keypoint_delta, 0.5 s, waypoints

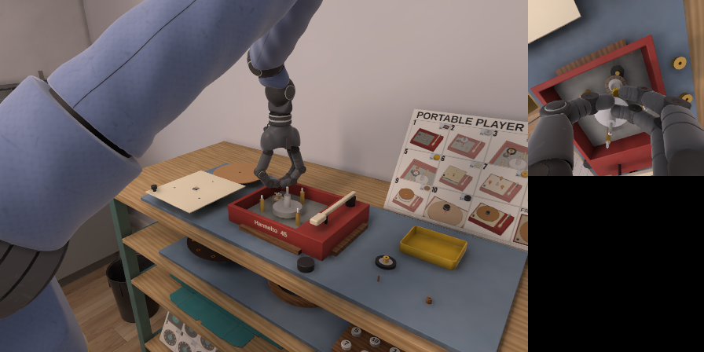R 33 421 935, -1 100 0, 92 1 40, 0, tips 0 -13 160, 15 13 164, -15 3 158. Base. Camera 506, -1 39 92, 100 3 0

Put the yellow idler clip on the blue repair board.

R522470581495501512506501486t500504497i500488492m500500501 B500500500
